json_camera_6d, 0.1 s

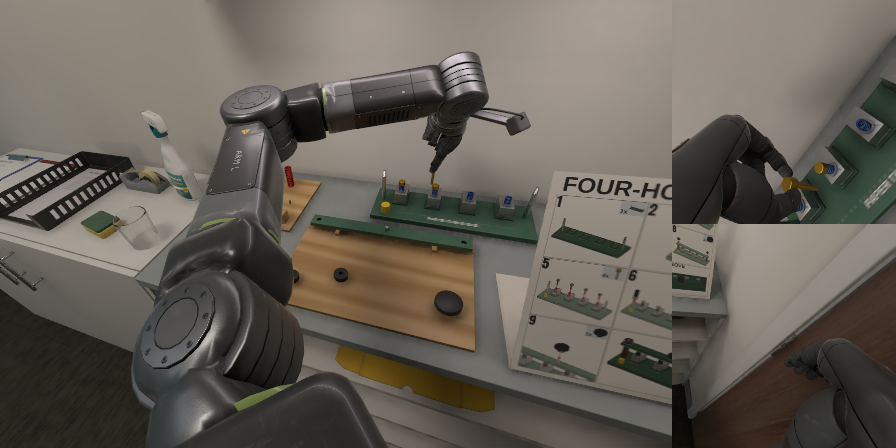R 461 282 -96, 7 75 66, 88 -36 31, 96, tips 15 -12 123, 21 106 124, 4 106 125, -13 107 122, -28 104 102. L 219 -131 648, -15 66 74, -50 59 -63, 4, tips 15 -33 124, 16 -59 125, 6 -45 63, -10 -43 56, -22 -42 51. Base. Head 62 39. Camera 492, -7 -75 -66
{"right": {"position": [0.461, 0.282, -0.096], "rotation": [-0.467, -0.559, 0.686, 0.882, -0.357, 0.308], "gripper": 0.096, "thumb": [0.015, -0.012, 0.123], "index": [0.021, 0.106, 0.124], "middle": [0.004, 0.106, 0.125], "ring": [-0.013, 0.107, 0.122], "little": [-0.028, 0.104, 0.102]}, "left": {"position": [0.219, -0.131, 0.648], "rotation": [0.855, 0.462, -0.236, -0.496, 0.595, -0.633], "gripper": 0.004, "thumb": [0.015, -0.033, 0.124], "index": [0.016, -0.059, 0.125], "middle": [0.006, -0.045, 0.063], "ring": [-0.010, -0.043, 0.056], "little": [-0.022, -0.042, 0.051]}, "base": [0.000, 0.000, 0.000], "head": [1.085, 0.684]}

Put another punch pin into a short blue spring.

{"right": {"position": [0.461, 0.282, -0.096], "rotation": [-0.467, -0.559, 0.685, 0.881, -0.358, 0.308], "gripper": 0.096, "thumb": [0.015, -0.012, 0.123], "index": [0.021, 0.106, 0.124], "middle": [0.004, 0.106, 0.125], "ring": [-0.013, 0.107, 0.122], "little": [-0.028, 0.104, 0.102]}, "left": {"position": [0.271, -0.132, 0.642], "rotation": [0.827, 0.494, -0.268, -0.544, 0.582, -0.604], "gripper": 0.000, "thumb": [0.016, -0.041, 0.122], "index": [0.017, -0.051, 0.123], "middle": [0.006, -0.045, 0.063], "ring": [-0.010, -0.043, 0.056], "little": [-0.021, -0.041, 0.051]}, "base": [0.000, 0.000, 0.000], "head": [1.082, 0.683]}
